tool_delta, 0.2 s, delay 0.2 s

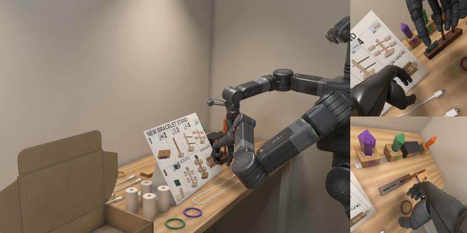R 275 462 1612, 5 95 -31, 18 29 94, 62, tips 15 8 124, 21 85 125, 4 86 126, -12 86 122, -28 88 110. L 219 528 1468, 2 100 1, 76 -1 -64, 31, tips 15 -24 124, 24 -70 125, 6 -69 125, -10 -40 66, -21 -39 60. Base. Camera 604, 0 22 98, 100 -1 0

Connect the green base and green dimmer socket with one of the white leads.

R472494512518512544501t500500500i500500500m500500500r500500500 L500500500500500500501t500500500i500500500m500501500r500500500l500500500 B500500500
